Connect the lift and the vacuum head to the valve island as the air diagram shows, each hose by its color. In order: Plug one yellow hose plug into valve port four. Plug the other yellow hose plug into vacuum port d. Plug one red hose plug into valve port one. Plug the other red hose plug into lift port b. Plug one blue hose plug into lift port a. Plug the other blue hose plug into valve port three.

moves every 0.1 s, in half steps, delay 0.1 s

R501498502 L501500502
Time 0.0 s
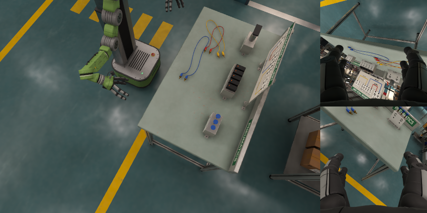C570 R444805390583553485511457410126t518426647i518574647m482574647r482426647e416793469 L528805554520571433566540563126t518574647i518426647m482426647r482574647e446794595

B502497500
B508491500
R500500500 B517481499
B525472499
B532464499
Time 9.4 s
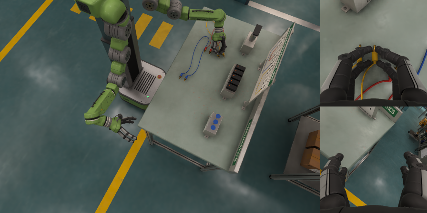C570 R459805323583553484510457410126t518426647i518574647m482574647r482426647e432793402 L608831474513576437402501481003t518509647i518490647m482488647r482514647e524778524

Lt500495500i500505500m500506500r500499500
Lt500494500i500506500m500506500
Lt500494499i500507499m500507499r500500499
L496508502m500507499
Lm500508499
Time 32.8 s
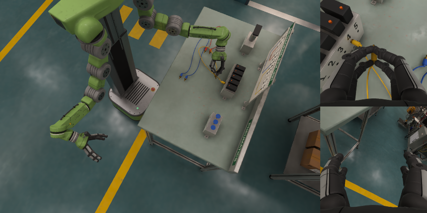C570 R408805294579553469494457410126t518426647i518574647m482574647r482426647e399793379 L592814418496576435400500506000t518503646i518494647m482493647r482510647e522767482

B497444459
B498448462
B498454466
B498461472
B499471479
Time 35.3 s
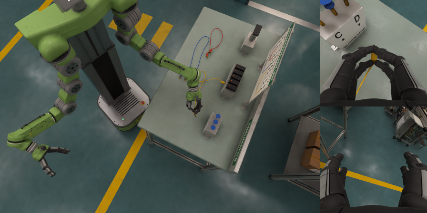C570 R354805276572553456478457412126t518426647i518574647m482574647r482426647e357793359 L554816355516577438403499475000t518503646i518494647m482493647r482510647e483773439

L484506468499446498500
L488506468499446498500
L495508469497446499500
L502510469497446499500
L511508469500450500500
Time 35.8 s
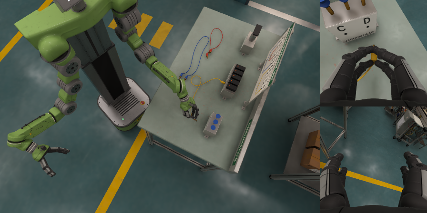C570 R354805276572553456478457412126t518426647i518574647m482574647r482426647e357793359 L552818346544576452427500432000t518503646i518494647m482493647r482510647e475774436

L517506473500460500500
L517506478499470498500
L513506486499482498500
L511502491500490500500
hold
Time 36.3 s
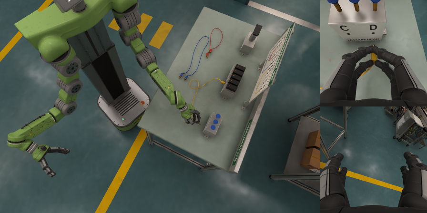C570 R355805275572553456478457412126t518426647i518574647m482574647r482426647e357793360 L556821340556576467449500414000t518503646i518494647m482493647r482510647e477772426

hold
hold
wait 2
L504500500
L510498498
L517498493
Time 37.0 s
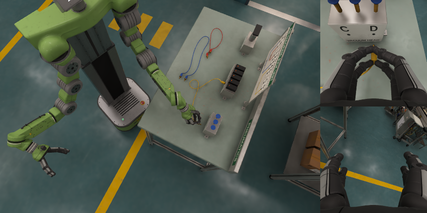C570 R354805276572553456478457412126t518426647i518574647m482574647r482426647e357793360 L557821340556576468450500414000t518503646i518494647m482493647r482510647e478772424

L522498491498500501500
L526498489
L526498489
L522498491
L517498493
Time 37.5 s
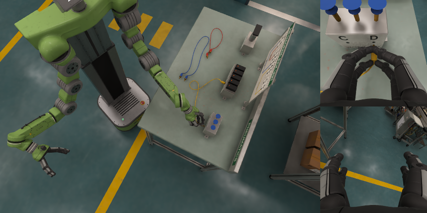C570 R355805276572553456478457412126t518426647i518574647m482574647r482426647e357793360 L563820336556576467450499414000t518503646i518494647m482493647r482510647e483770420

L510498498
L508496499
hold
hold
hold
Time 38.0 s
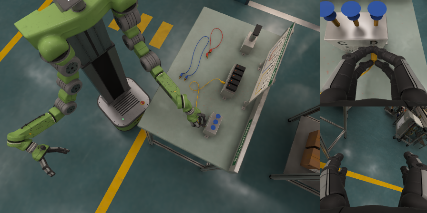C570 R354805276572553456478457412126t518426647i518574647m482574647r482426647e357793360 L565820335556576467450500414000t518503646i518494647m482493647r482510647e485769418

L504498500496500495500
L504496500493498490500
L503496501490496482500
L503496501488496477500
L503498501484496474500
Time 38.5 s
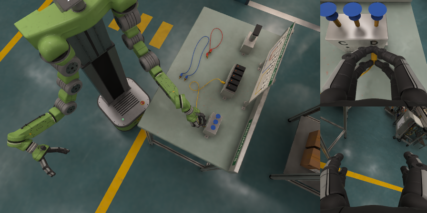C570 R354805276572553456478457412126t518426647i518574647m482574647r482426647e357793360 L565820335561572466451500413000t518503646i518494647m482493647r482510647e483771420

L503494501484496474500
L508492499486496478500
L515490494488496481500
L524488490
L529488487
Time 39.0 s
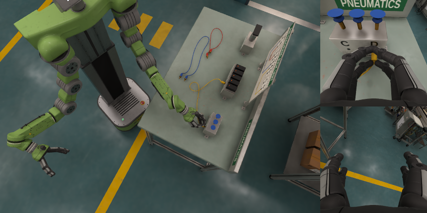C570 R354805276572553456478457412126t518426647i518574647m482574647r482426647e357793360 L565820335573556461453500411000t518503646i518494647m482493647r482510647e478778424

L533488486
L529492487496500495500
hold
hold
L524492490
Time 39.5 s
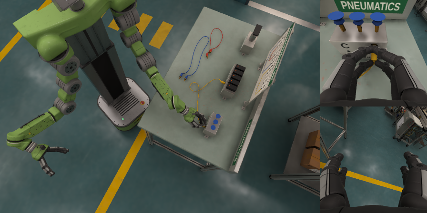C570 R353805276572553456478457412126t518426647i518574647m482574647r482426647e357793360 L566820335574555461453500412000t518503646i518494647m482493647r482510647e479778423

L518492492
L512494497
L504496500
L501496502
L497498503
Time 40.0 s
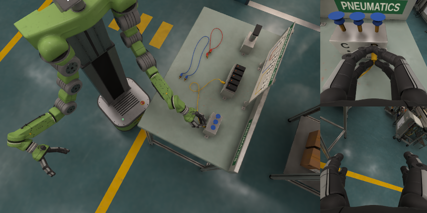C570 R354805276572553456478457412126t518426647i518574647m482574647r482426647e357793360 L566820335574554460453499412000t518503646i518494647m482493647r482510647e478779424

L498498505
hold
Lm500548456
hold
Lt500466473i500549455m500548457
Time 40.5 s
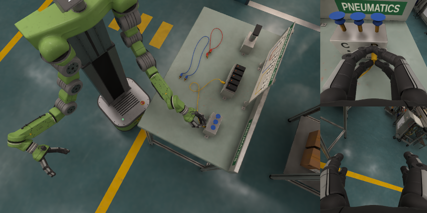C570 R355805275572553456478457412126t518426647i518574647m482574647r482426647e357793359 L566820335575553460454499411000t518503646i518494647m482493647r482510647e477779425

Lt500475482i500539469m500538471r500461471
Lt500497495i500513490m500513491r500485491
Lt500513500i500491498m500492499r500505499
Lt500513501i500487500m500488500r500508500
Lt500511502m500487501r500509501
L497498503r500506501
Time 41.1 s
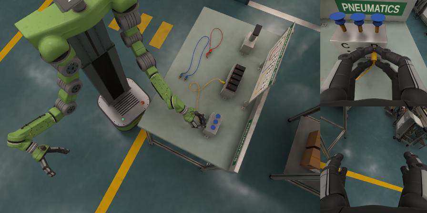C570 R355805276572553456478457412126t518426647i518574647m482574647r482426647e357793360 L566820335575553460454499411007t518513645i518490645m482488646r482513646e477779425

Lm500498500r500502500
Lm500501500
L498496505m500502500
L493492509500502500500
L487486516503510503500
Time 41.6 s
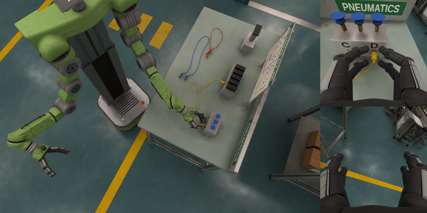C570 R355805276572553456478457412126t518426647i518574647m482574647r482426647e357793360 L565820335575553460454499411020t518518647i518482646m482481647r482518646e477779425

L482480525505520507500
L477476534507530512500
L475474539511538515500
L475476539513546516500
L477478538515550515500
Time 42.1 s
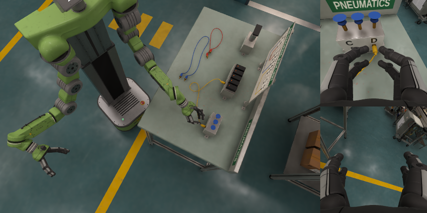C570 R354805276572553456478457412126t518426647i518574647m482574647r482426647e357793360 L559815341562561450437500423020t518518647i518482646m482482647r482518646e474777434

L478484540516552513500
L477488543517554510500
L478492544515554509500
L479496546514554507500
L479498548511556504500
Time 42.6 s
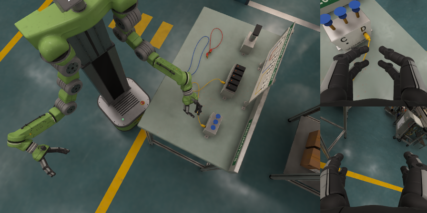C570 R355805276572553456478457412126t518426647i518574647m482574647r482426647e357793359 L552811351528573438409501460020t518518647i518482646m482482647r482518646e476772440

L478498551508556503500
L479500553505556502500
L480502554503556501500
L478504555503556501500
L478502555501554502500
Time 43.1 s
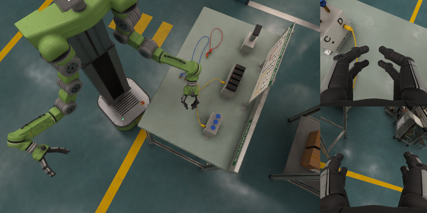C570 R354805276572553456478457412126t518426647i518574647m482574647r482426647e357793359 L545811364495577437400501509020t518518647i518482646m482482647r482518646e482769442

L479500553501546502500
L480498550501538502500
L482498540501526502500
L487498530503514501500
L493500518503506501500
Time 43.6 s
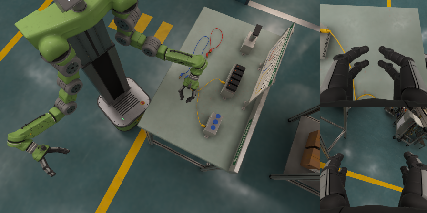C570 R355805276572553456478457412126t518426647i518574647m482574647r482426647e357793359 L539811376472577442411501545020t518518647i518482646m482482647r482518646e486766443

hold
hold
hold
hold
L499500503 B499506504
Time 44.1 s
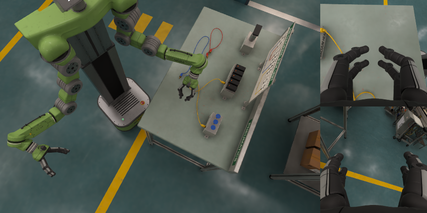C570 R355805276572553456478457412126t518426647i518574647m482574647r482426647e357793359 L538811378471578444412500547020t518518647i518482646m482482647r482518646e486766443

B498517512
B497529520
B496540528
B494550535
B492557540
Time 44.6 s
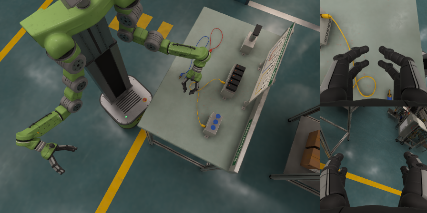C570 R370806281575553460483458411126t518426647i518574647m482574647r482426647e369793365 L548811392474578443409501542020t518518647i518482646m482482647r482518646e493766456

B491562543
B491565545
B491565546
B491563545
B492558542
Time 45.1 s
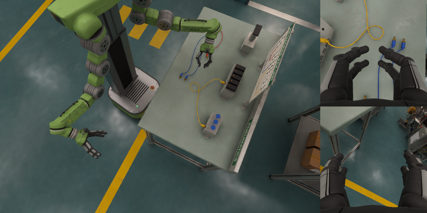C570 R416805304580553472497457410126t518426647i518574647m482574647r482426647e401793386 L574811442483578439404500527020t518518647i518482646m482482647r482518646e509766495

B493552537
B495544531
B496534524
B497522516
B499510507
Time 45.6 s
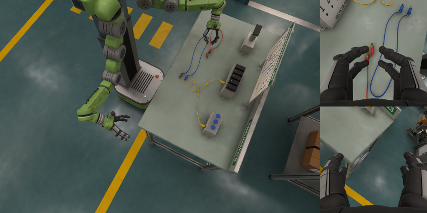C570 R450804327583553482509457410126t518426647i518574647m482574647r482426647e424793406 L589811485491577437401500515020t518518647i518482646m482482647r482518646e517766528

hold
hold
hold
hold
hold
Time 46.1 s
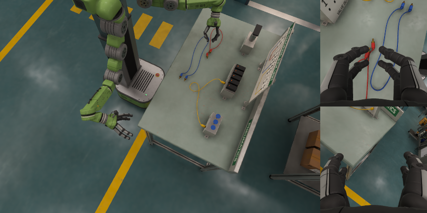C570 R452805328583553484510458410126t518426647i518574647m482574647r482426647e426793408 L589811487492578438401500514020t518518647i518482646m482482647r482518646e518766531

hold
hold
hold
hold
hold
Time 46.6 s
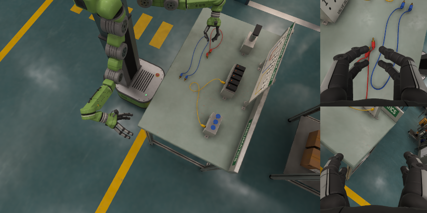C570 R453805329583553484510457410126t518426647i518574647m482574647r482426647e426793408 L590811488492577437401500514020t518518647i518482646m482482647r482518646e518766532

L498504496
L498510490500498500500
L497520477
L494526466500496500500
L493534453500496500500
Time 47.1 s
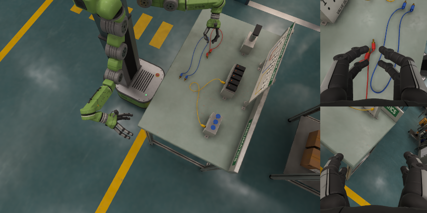C570 R453805329583553484510457410126t518426647i518574647m482574647r482426647e426793408 L589813485492578437401500513020t518518647i518482646m482482647r482518646e518767531

L493538449500494500500
L494540450500494500500
L492540456
L494540466
L496536476499498498500
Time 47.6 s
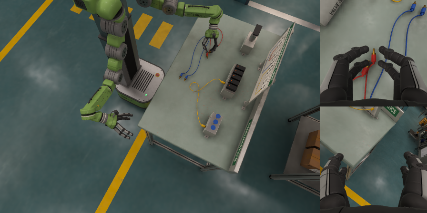C570 R453805329583553484510457410126t518426647i518574647m482574647r482426647e426793408 L588824472494578438400500509020t518518647i518482646m482482647r482518646e516772527

L498528486
L497520493
L498514496
L500506500
L499502503
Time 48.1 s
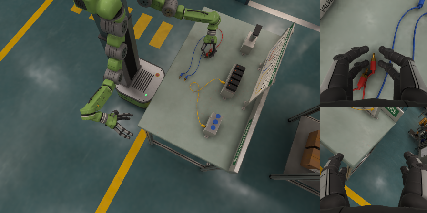C570 R453805329583553484510457410126t518426647i518574647m482574647r482426647e426793408 L587831467495578438400500508020t518518647i518482646m482482647r482518646e516774526

hold
hold
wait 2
Lt500496500i500504500m500504500r500496500
Lt500490496i500513495m500514495r500487495
Lt500477489i500531484m500532483r500469484
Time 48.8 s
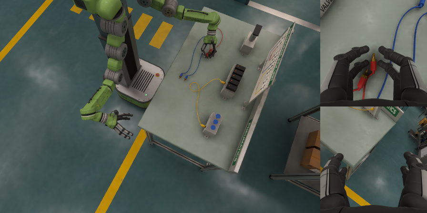C570 R453805329583553484510457410126t518426647i518574647m482574647r482426647e426793408 L587831467495578437400500508016t518516647i518484646m482483647r482517646e516775526

Lt500468480i500542470m500543469r500457470
Lt500478487i500530480m500538474r500462475
Lt500485492i500521488m500531482r500469482
Lt500492496i500512494m500523489r500477489
Lt500499499i500503499m500514495r500486495
L500498500t500506502i500494503m500505499r500496499
L498498496t500508502i500489504m500501500r500499500
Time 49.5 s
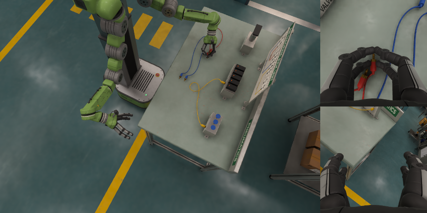C570 R453805329583553484510457410126t518426647i518574647m482574647r482426647e426793408 L587831467495578437400500508000t518507643i518496641m482488645r482512645e516775526

L498498490
L497498484t500497499i500503498m500510496r500490496
L498498479t500486494i500519490m500522489r500478489
L498500479t500476487i500532480m500535478r500465478
L497500482t500479487i500528481m500537475r500463475
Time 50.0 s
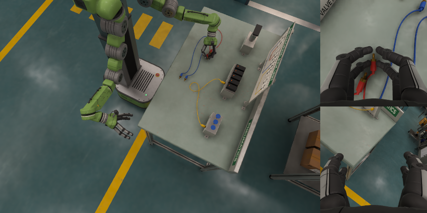C570 R453805329583553484510457410126t518426647i518574647m482574647r482426647e426793408 L587831464495578438400500508000t518509643i518494642m482488645r482513645e517775524

L497500488t500487492i500518489m500530482r500470483
L499500494t500494497i500509496m500521490r500479490
Lt500501500i500500501m500512495r500488495
Lt500507503i500490505m500502500r500498500
Lt500508502i500489504m500501500r500500501
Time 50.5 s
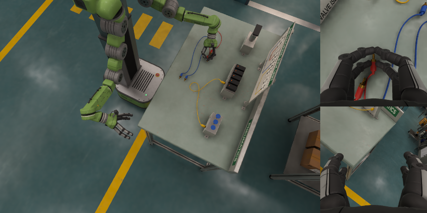C570 R453805329583553484510457410126t518426647i518574647m482574647r482426647e426793408 L587831460495578438400500508000t518508642i518496641m482489645r482512645e517774523

Lt500502501i500496501m500506498r500494498
Lt500490496i500513494m500518492r500482492
Lt500490496i500513494m500516492r500483492
Lt500499500i500502500m500507497r500492497
Lt500509504i500488505m500497501r500502501
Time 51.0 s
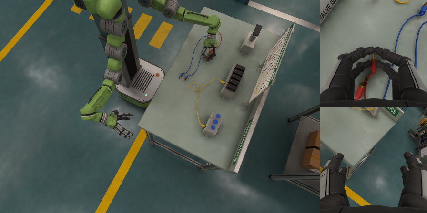C570 R453805329583553484510457410126t518426647i518574647m482574647r482426647e426793408 L587831460495578438400500508000t518508642i518495641m482489645r482512645e517774523

Lt500511504i500485505m500493502r500505501
L500500504m500493502r500506502
L499500507i500494501r500505501
L499498513m500498500r500502500
L500498520r500501500
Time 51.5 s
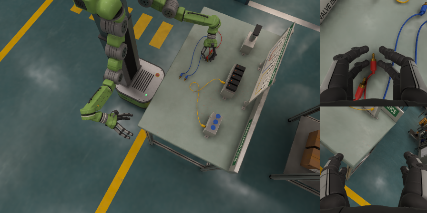C570 R453805329583553484510457410126t518426647i518574647m482574647r482426647e426793408 L587831461495578438400500508021t518519646i518481646m482482647r482518647e517775523

L501500522
L501500522t500499500i500501500
L501502517
L501502513r500499500
hold
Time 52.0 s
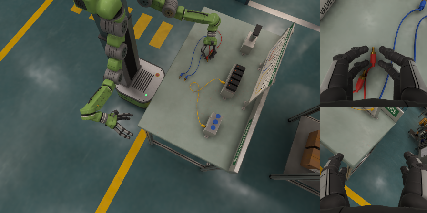C570 R453805329583553484510457410126t518426647i518574647m482574647r482426647e426793408 L587831465495578437400500508021t518518647i518481646m482482646r482519647e516775525

L498502505
hold
L499502503m500501500
hold
Lt500495500i500504500m500505500r500495500
hold
Lt500495500i500505500m500505500
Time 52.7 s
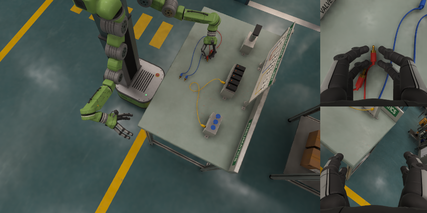C570 R453805329583553484510457410126t518426647i518574647m482574647r482426647e426793408 L587831466495578437400500508016t518516647i518483646m482484647r482516647e516775525

Lt500495500i500505500m500505500r500495500
Lt500495500i500505500m500505500r500495500
Lt500495500i500505500m500505500r500495500
Lt500495500i500505500m500500499r500500499
Lt500495500i500505500m500499500r500501500
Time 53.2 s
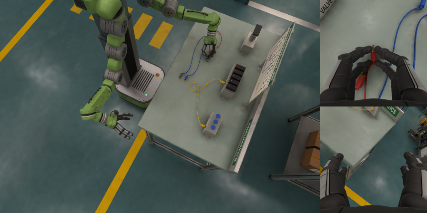C570 R453805329583553484510457410126t518426647i518574647m482574647r482426647e426793408 L587831466495578437400500508002t518508647i518490647m482489647r482512647e516775525

Lt500495500i500505500
Lt500495500i500506500
Lt500495499i500507499
Lt500497499i500506499m500501500r500499500
Lt500491496i500513494m500510497r500491497
hold
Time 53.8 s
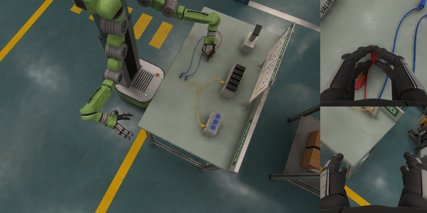C570 R453805329583553484510457410126t518426647i518574647m482574647r482426647e426793408 L587831466495578437400501508000t518505648i518493649m482488647r482512646e516775525

Lr500491497
Lm500508497
Lt500491496
Li500513494m500509496
Lt500490495i500514493m500510496r500490496
Lt500489494i500515492m500511495r500489495
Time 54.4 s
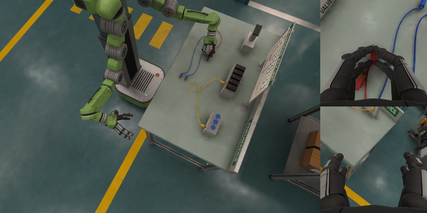C570 R453805329583553484510457410126t518426647i518574647m482574647r482426647e426793408 L587831466495578437400501508000t518504648i518493648m482490646r482510646e516775525

L499500503t500488494i500517492m500513495r500487495
L499496503t500487494i500518491m500514494r500486494
L498486505t500487493i500520490m500515493r500485493
L499472509t500486493i500521489m500516492r500484492
L500460511t500485493i500522489m500517492r500483492
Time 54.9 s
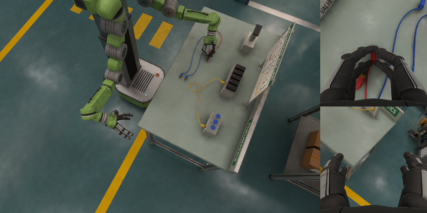C570 R453805329583553484510457410126t518426647i518574647m482574647r482426647e426793408 L587830466495578438400500508000t518504647i518493648m482491646r482510646e516774525

L501454513t500484492i500523488m500518491r500482491
L501458513t500483491i500524487m500519490r500480490
L500466511i500526485m500521489r500479489
L499478507t500482490i500527485m500522489r500478489
L500490504t500481490i500528484m500523488r500477488
